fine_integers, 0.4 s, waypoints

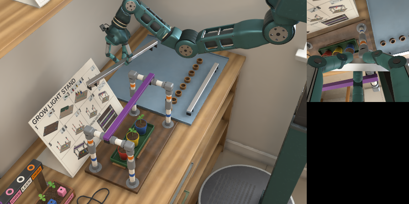R 629 162 322, -13 4 -99, -72 -69 7, 25, tips 0 -19 151, 16 9 150, -22 13 153. Base. Camera -54 1199 1327, 32 -62 -71, -89 -46 0
62915,16155,32152,28651,-12404,-2130,2500,0,-1852,15094,1621,936,15036,-2179,1258,15253,0,0,0

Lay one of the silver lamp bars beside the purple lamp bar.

57190,29164,31640,29865,-8626,-2221,1049,0,-1541,14972,1217,722,14851,-1177,657,14860,-6,0,2
